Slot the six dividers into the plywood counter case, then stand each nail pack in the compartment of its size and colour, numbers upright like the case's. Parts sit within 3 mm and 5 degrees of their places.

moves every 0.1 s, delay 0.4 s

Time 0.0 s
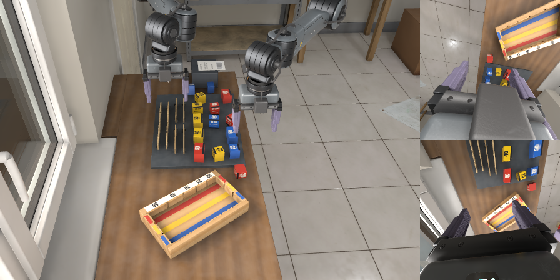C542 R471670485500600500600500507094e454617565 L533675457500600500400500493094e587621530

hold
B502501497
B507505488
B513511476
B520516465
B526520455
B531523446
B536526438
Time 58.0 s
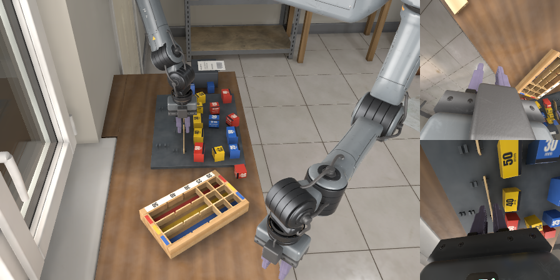C542 R480725514500600500600500505017e447595552 L536692362500600500423500563030e597640428

R501512500
R499505500
hold
hold
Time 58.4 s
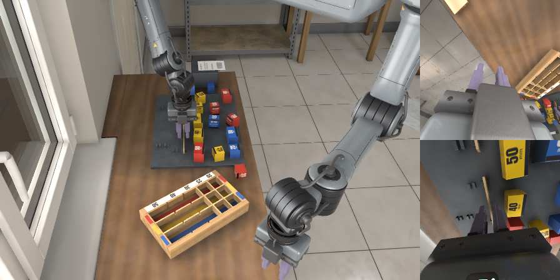C542 R480733514500600500600500505017e450601549 L536692362500600500423500563030e597640428

R500500500500500500483
hold
hold
hold
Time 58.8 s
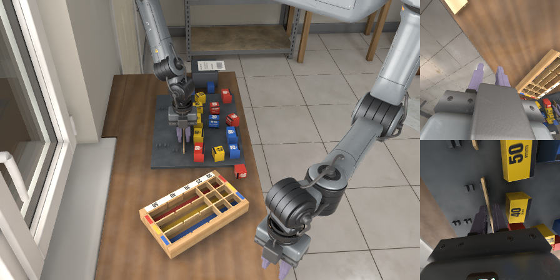C542 R480735514500600500600500505017e450602548 L536692362500600500423500563030e597640428

hold
hold
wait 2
R500493500
R500485500
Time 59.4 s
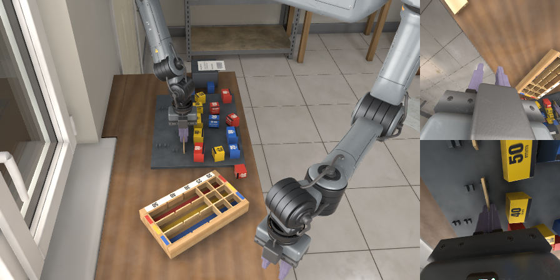C542 R480735514500600500600500505003e450602548 L536692362500600500423500563030e597640428

R500472500
R500461498
R501462489500498500500
R503472477500495500500e492491494
R507486458500491500500
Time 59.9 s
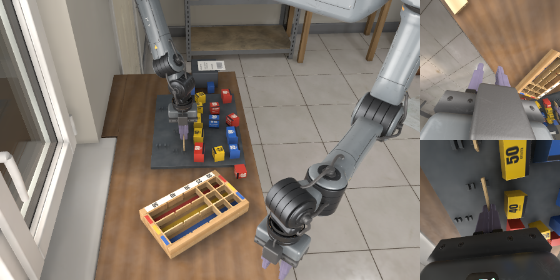C542 R480728514500600500600500505003e448597551 L537692362500600500423500563030e597640428

R509496443500488500500
R510500437501487500500
R509500436501487500500
R509500436500487500500
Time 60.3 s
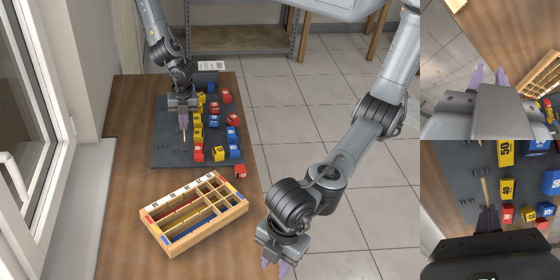C542 R481716504500600499599500512003e445593549 L536692362500600500423500563030e597640428

R510500436500486500500e506521443
R510500435500486500500e509517440
R509500435500487500500e513514441
R509502438500487500500e517511444
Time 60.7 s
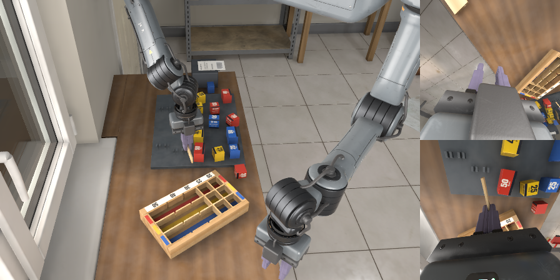C542 R486716476500600500595500532003e446606528 L536692362500600500423500563030e597640428

R509506443500488500500e519508448
R507516457500491501500
R504524473500494501500
R502522488499497500500
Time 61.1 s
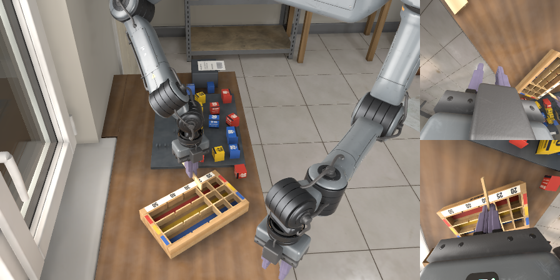C542 R490716447500600500586500551003e452612502 L536692362500600500423500563030e597640428

R500514497
R499506501
R500502501
hold
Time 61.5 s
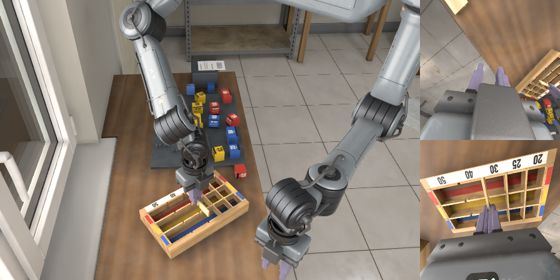C542 R492724433500600500580500560003e460616489 L537692362500600500423500563030e597640428

hold
hold
hold
hold
R500501500
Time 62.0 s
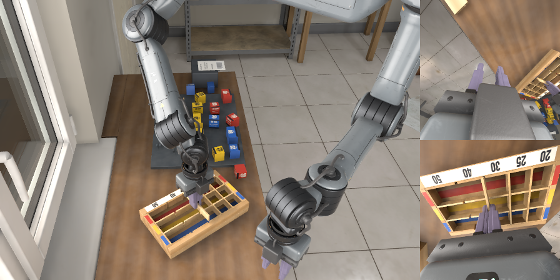C542 R492726433500600500580500560003e460616489 L536692362500600500423500563030e597640428

R500503500
R500506500
R500509500
R501511500
R500513500
R500511500
R500509500
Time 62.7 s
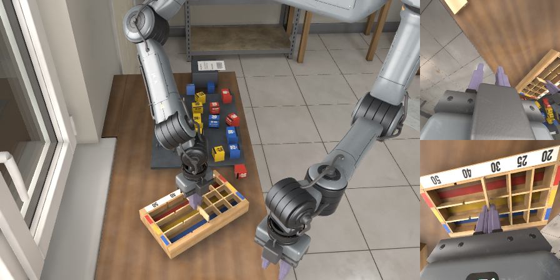C542 R492728433500600500580500560003e461617489 L536692362500600500423500563030e597640428

R500506500
hold
hold
R500502500500500500510
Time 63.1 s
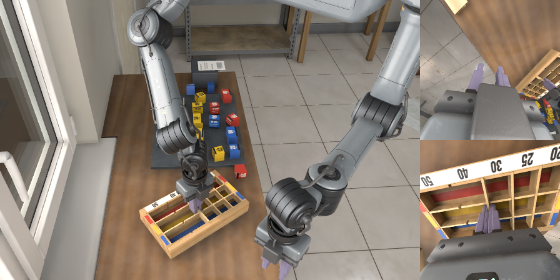C542 R492733433500600500580500559003e464619488 L536692362500600500423500563030e597640428

hold
hold
hold
hold
hold
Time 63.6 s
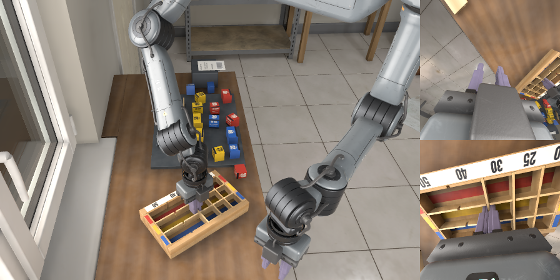C542 R492734433500600500580500559007e464619488 L536692362500600500423500563030e597640428

R500493500
R500485500
R499472500
R499463503501501500504e482486507
R498469515501502500500
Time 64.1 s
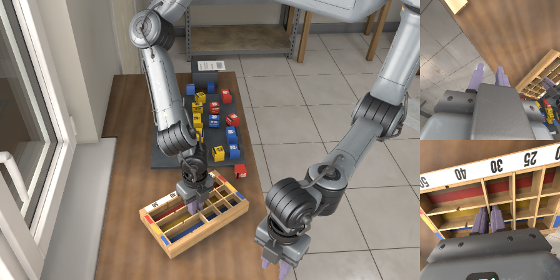C542 R492734433500600500580500560013e464619488 L536692362500600500423500563030e597640428

R497480529500504500500
R496492547500506500500
R493499559501508500500
R492501564500509500500
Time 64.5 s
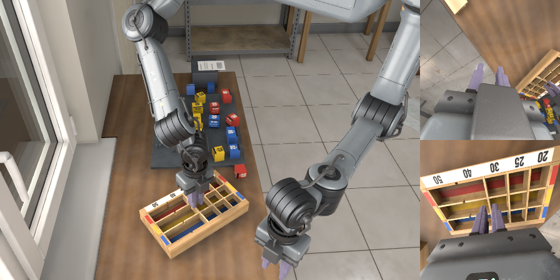C542 R492721434500600500581500559013e457614492 L536692362500600500423500563030e597640428

R493500565500509500500
R493500565500509499500e488481552
R493500565500509499500
R493500565500508500500
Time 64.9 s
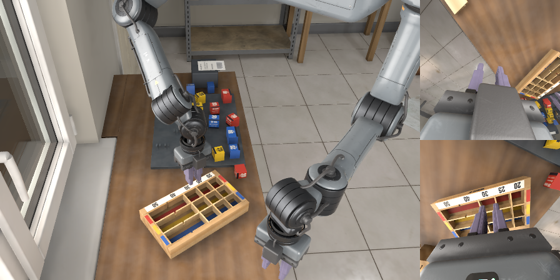C542 R489718456500600500587500550017e449611513 L536692362500600500423500563030e597640428

R493501565500508500500
R493501564500509500500
R492500564500509500500
R493500564500509500500
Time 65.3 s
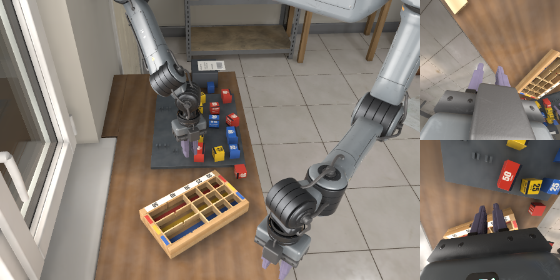C542 R486717485500600500593500538017e445602537 L536692362500600500423500563030e597640428

R493500564500509500500
R493500564499509500500
R492500564499509500500
R493502561500508500500
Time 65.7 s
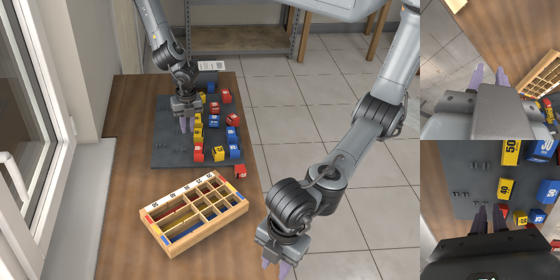C542 R483718514500600501597500525017e446589555 L536692362500600500423500563030e597640428

R494504553500507500500
R496512537500505500500
R498519520500503500500e502515495
R500516507
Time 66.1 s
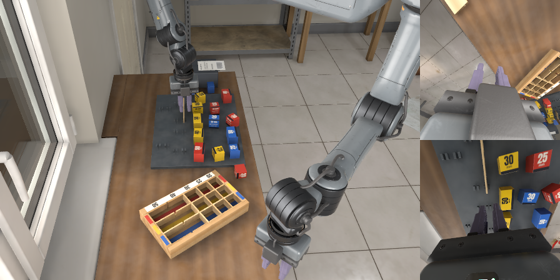C542 R480718542500600500599500511017e449580565 L536692362500600500423500563030e597640428

R499508501
hold
hold
hold
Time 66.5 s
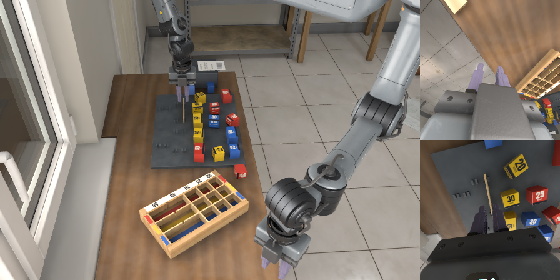C542 R478723557500600500600500505017e450583565 L536692362500600500423500563030e597640428

R500500499
hold
hold
R500504500
R500510500
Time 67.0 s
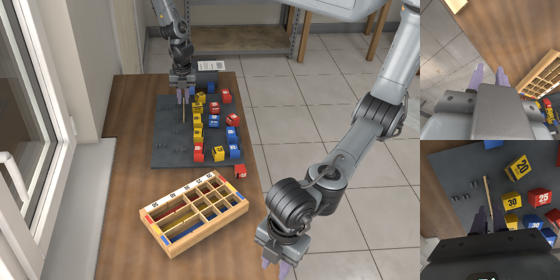C542 R478725557500600500600500505017e450584564 L536692362500600500423500563030e597640428

R500518499
R501523499
R501519500
R500512500
R499505500
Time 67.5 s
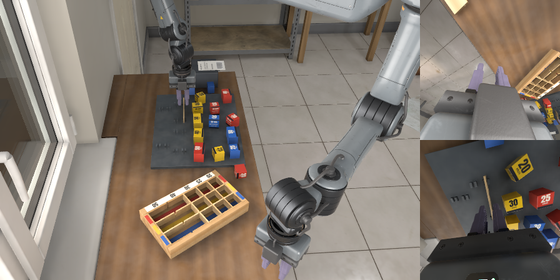C542 R478728557500600500600500505017e451588563 L536692362500600500423500563030e597640428

hold
R500500500500500500483
hold
R500500500
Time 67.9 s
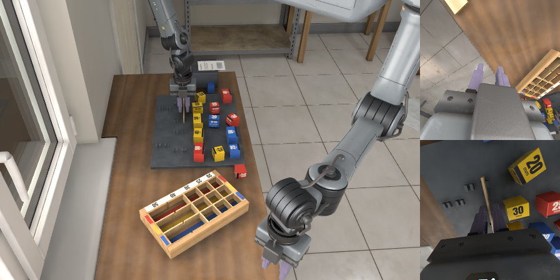C542 R478735556500600500600500505017e452593561 L536692362500600500423500563030e597640428

hold
hold
hold
hold
hold
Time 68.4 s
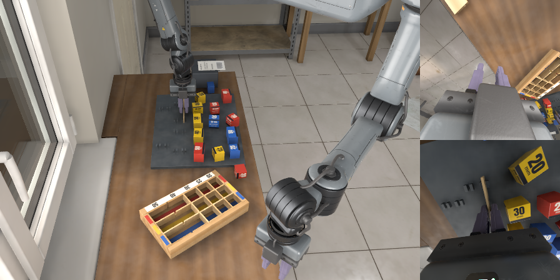C542 R478735556500600500600500505003e452593561 L536692362500600500423500563030e597640428

R500494500
R500485500
R499471500
R499461498
R500463489500499500500
R501472476500497500500
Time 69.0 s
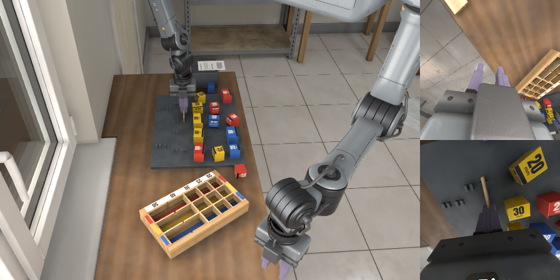C542 R478733556500600500600500505003e452591562 L537692362500600500423500563030e597640428

R502485457500494500500
R501496443500493500500
R502500436500492500500
R501500435500492500500e492521476
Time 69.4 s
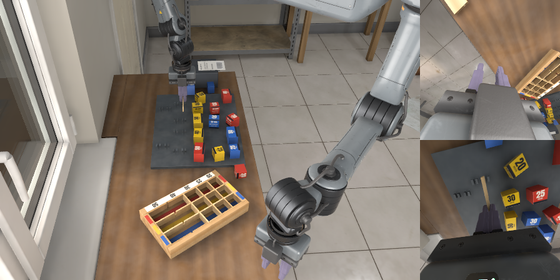C542 R478718553500600500600500506003e449577566 L536692362500600500423500563030e597640428

R501500435500492500500
R501500434500491500500
R502501435500491500500
R501500435500492500500
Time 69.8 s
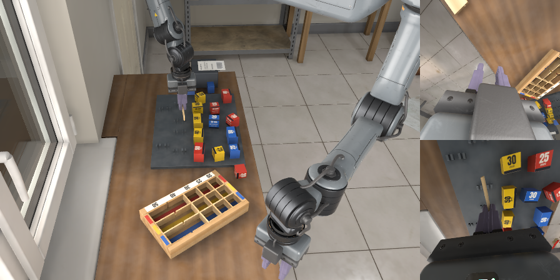C542 R479715528500600500599500517003e446584559 L537692362500600500423500563030e597640428

R501500435500492500500e496526453
R501500435501492500500
R501500436501491500500
R502500436500491500500
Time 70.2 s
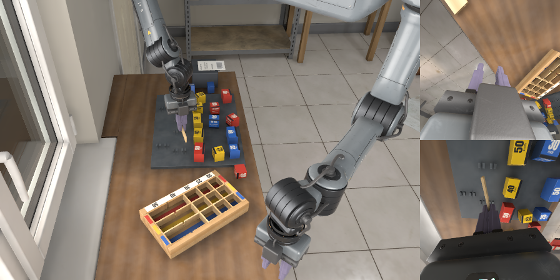C542 R479716499500600500595500530003e444596544 L536692362500600500423500563030e597640428

R502500436500492500500
R501500435500492500500
R501500434500492500500e513507443
R501502437500492500500e516504443
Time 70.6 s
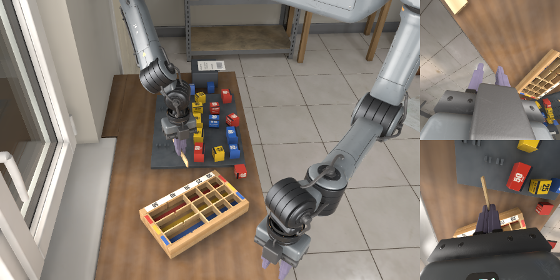C542 R480716470500600500591500542003e445606521 L536692362500600500423500563030e597640428

R501509445500493500500e520505450
R501517457500494500500e523506460
R501522474499496501500
R500522489
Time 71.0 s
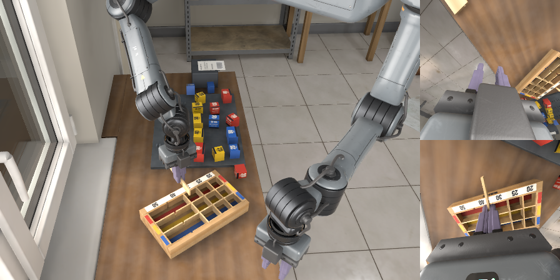C542 R480716441500600500585500553003e451610496 L536692362500600500423500563030e597640428

R499514499
R499505501500500500500
hold
hold
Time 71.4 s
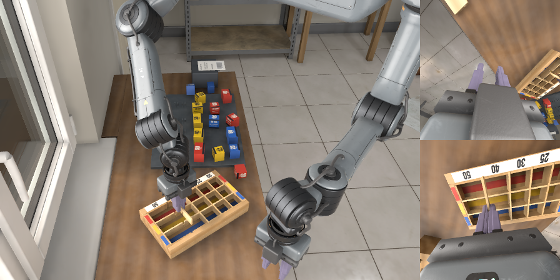C542 R481723425500600500580500560003e460613483 L537692362500600500423500563030e597640428

hold
hold
hold
hold
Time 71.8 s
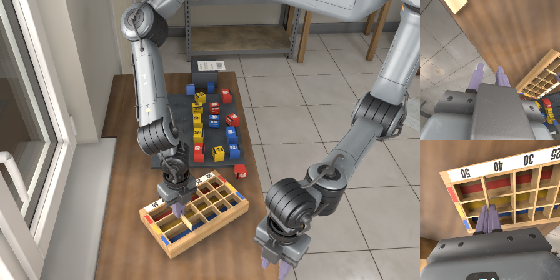C542 R481726425500600500580500560003e461613483 L536692362500600500423500563030e597640428

hold
R501501499
R501503499
R501506499
R500510500
R500512500
R500512500
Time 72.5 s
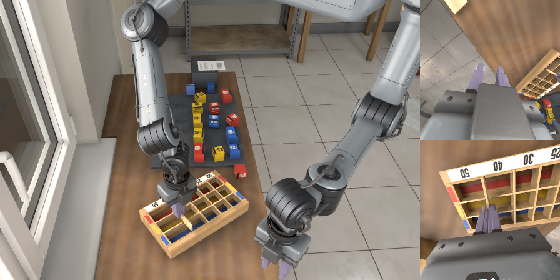C542 R481726425500600500580500560003e461614482 L536692362500600500423500563030e597640428

R500510500
R500509500
R500506500
hold
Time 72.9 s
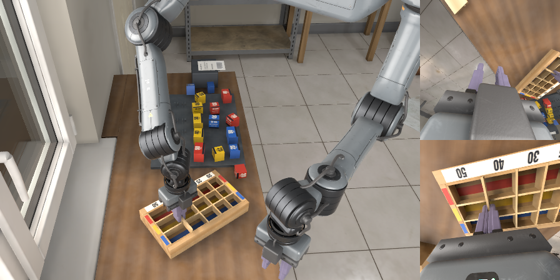C542 R481731425500600500580500559003e464615481 L536692362500600500423500563030e597640428

hold
R500502500500500500510
hold
hold
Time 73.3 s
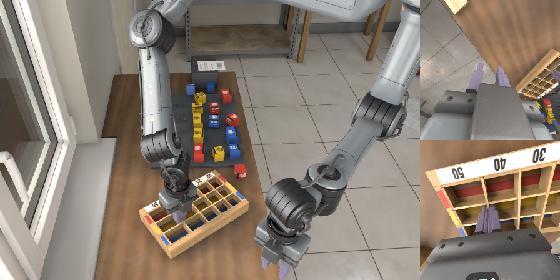C542 R481734425500600500580500559003e466616480 L536692362500600500423500563030e597640428

R500501500
hold
hold
hold
R500493500
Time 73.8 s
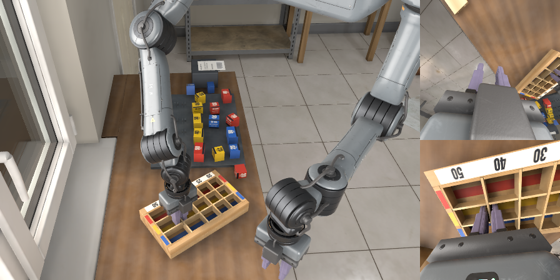C542 R481734425500600500580500559013e466617480 L537692362500600500423500563030e597640428

R500485500
R499472501
R500463504500500500532
R501469515e477487518
R503482529
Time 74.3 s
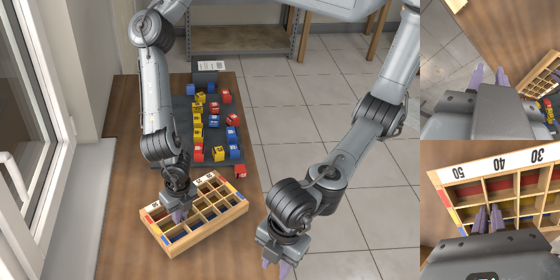C542 R481731425500600500580500559013e464615481 L537692362500600500423500563030e597640428

R505492546500501499500
R505498559
R505501565500501500500
R506501565501502500500
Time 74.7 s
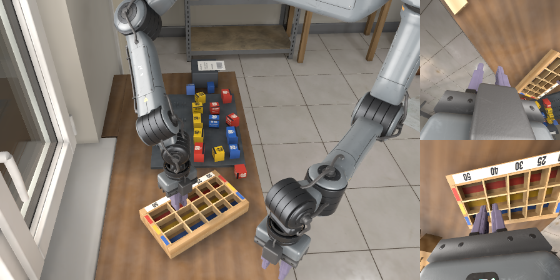C542 R481718431499600500580501559020e454611490 L536692362500600500423500563030e597640428

R507500565e488488548
R506500565500501500500e490485548
R505501565e494484549
R506501565500501499500e497482548
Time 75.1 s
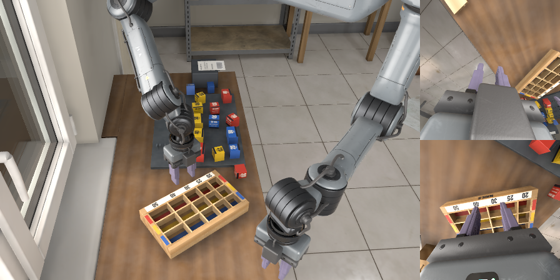C542 R484718459500600500582500558045e447609512 L536692362500600500423500563030e597640428

R506500564500501499500e499479546
R505500564500501500500e501478543
R506500565500502500500e503478540
R506500564
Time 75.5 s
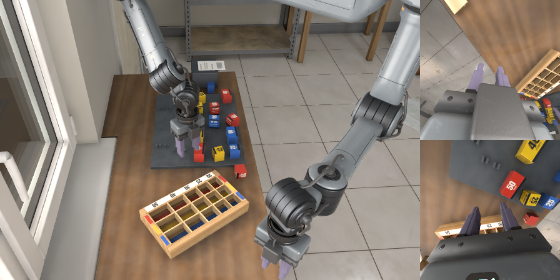C542 R486718488500600500583500556045e444601534 L536692362500600500423500563030e597640428

R505500564
R505500564499501500500
R506500565499502500500
R506500564
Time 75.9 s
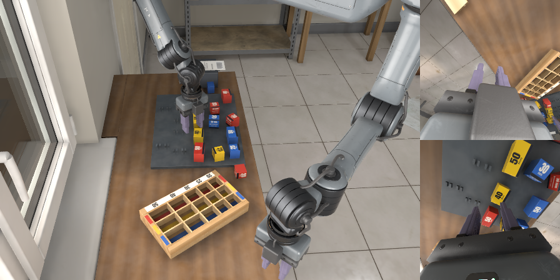C542 R489718516500600500584499555045e445592551 L536692362500600500423500563030e597640428

R505501564500501500500
R505501563
R505500557500501501500
R504502548
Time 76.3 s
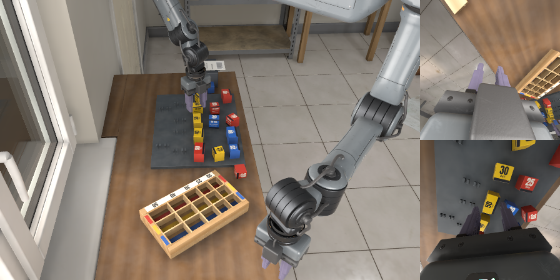C542 R491717545500600500585500553045e449584563 L536692362500600500423500563030e597640428

R503508530500501500500
R502512513
R501509503
R500504501
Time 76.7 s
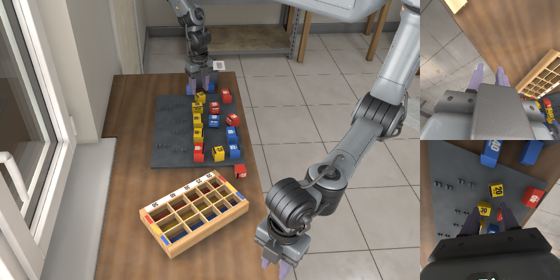C542 R493718571500600500585500552045e452584567 L536692362500600500423500563030e597640428

hold
hold
hold
hold
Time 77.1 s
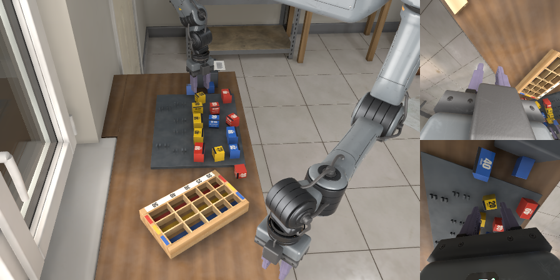C542 R494722574500600500586500552045e454588567 L537692362500600500423500563030e597640428

hold
R500504499
R501509498
R501516498
R500521500500500500497
R500517500
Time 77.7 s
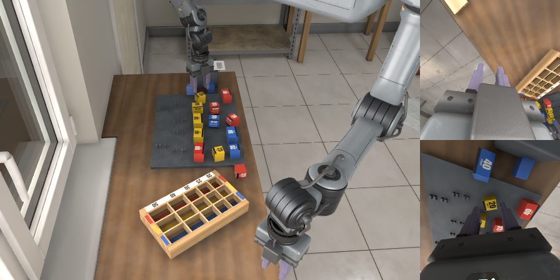C542 R494722574500600500586500552045e454588567 L536692362500600500423500563030e597640428

R500508500
R500502501
R500500501500500500497
R500500500
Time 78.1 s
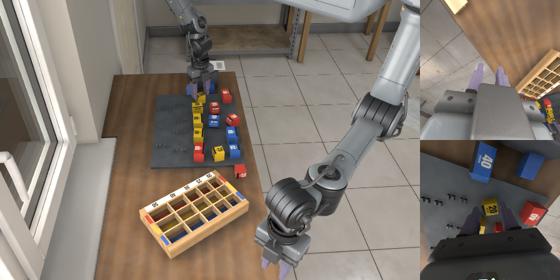C542 R494730574500600500586500552045e456595565 L537692362500600500423500563030e597640428

R500500500500500500497
hold
R500500500500500500497
hold
